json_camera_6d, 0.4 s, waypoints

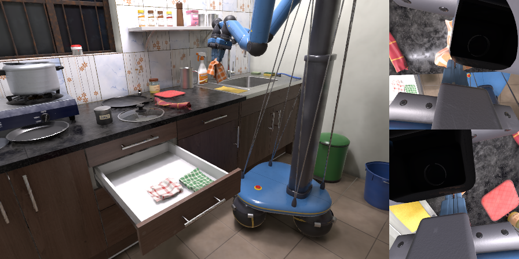R 129 -471 1526, -9 99 11, -91 -3 -42, 3. L 157 -446 1460, -24 86 46, 91 3 42, 3. Base. Camera 1182, -4 -93 -37
{"right": {"position": [0.129, -0.471, 1.526], "rotation": [0.407, 0.138, -0.903, -0.909, -0.035, -0.415], "gripper": 0.003}, "left": {"position": [0.157, -0.446, 1.460], "rotation": [-0.345, -0.513, 0.786, 0.908, 0.027, 0.417], "gripper": 0.003}, "base": [0.000, 0.000, 0.000]}

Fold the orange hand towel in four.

{"right": {"position": [0.129, -0.471, 1.527], "rotation": [0.405, 0.139, -0.904, -0.910, -0.036, -0.414], "gripper": 0.003}, "left": {"position": [0.157, -0.446, 1.460], "rotation": [-0.346, -0.512, 0.787, 0.909, 0.027, 0.417], "gripper": 0.004}, "base": [0.000, 0.000, -0.001]}
